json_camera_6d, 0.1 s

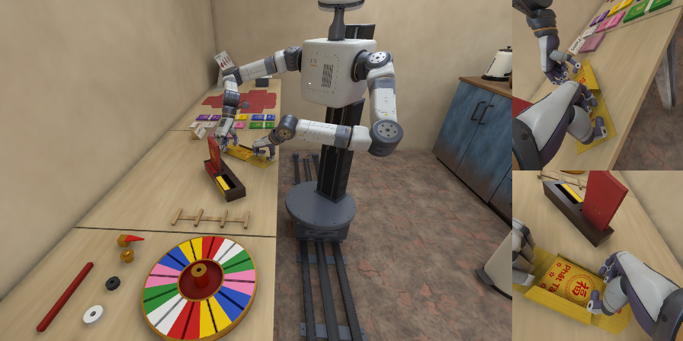R -113 -99 1095, 27 83 48, -63 53 -56, 21, tips 16 22 107, 17 73 107, 6 43 74, -10 40 66, -21 39 60. L 34 -51 1051, -5 80 60, 76 41 -50, 12, tips 17 -28 106, 17 -66 107, 7 -44 75, -10 -40 66, -21 -39 59. Base. Camera 525, -4 -84 -54
{"right": {"position": [-0.113, -0.099, 1.095], "rotation": [0.725, 0.151, -0.672, -0.633, 0.531, -0.564], "gripper": 0.021, "thumb": [0.016, 0.022, 0.107], "index": [0.017, 0.073, 0.107], "middle": [0.006, 0.043, 0.074], "ring": [-0.010, 0.040, 0.066], "little": [-0.021, 0.039, 0.060]}, "left": {"position": [0.034, -0.051, 1.051], "rotation": [0.645, -0.432, 0.631, 0.763, 0.415, -0.496], "gripper": 0.012, "thumb": [0.017, -0.028, 0.106], "index": [0.017, -0.066, 0.107], "middle": [0.007, -0.044, 0.075], "ring": [-0.010, -0.040, 0.066], "little": [-0.021, -0.039, 0.059]}, "base": [0.000, 0.000, 0.000]}

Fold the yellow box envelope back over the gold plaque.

{"right": {"position": [-0.114, -0.099, 1.096], "rotation": [0.722, 0.153, -0.675, -0.630, 0.549, -0.549], "gripper": 0.021, "thumb": [0.016, 0.022, 0.107], "index": [0.016, 0.073, 0.108], "middle": [0.006, 0.043, 0.075], "ring": [-0.010, 0.040, 0.066], "little": [-0.021, 0.039, 0.059]}, "left": {"position": [0.033, -0.043, 1.058], "rotation": [0.647, -0.431, 0.629, 0.760, 0.427, -0.490], "gripper": 0.012, "thumb": [0.017, -0.027, 0.107], "index": [0.017, -0.066, 0.107], "middle": [0.007, -0.044, 0.075], "ring": [-0.010, -0.040, 0.066], "little": [-0.021, -0.039, 0.059]}, "base": [0.000, 0.000, 0.000]}
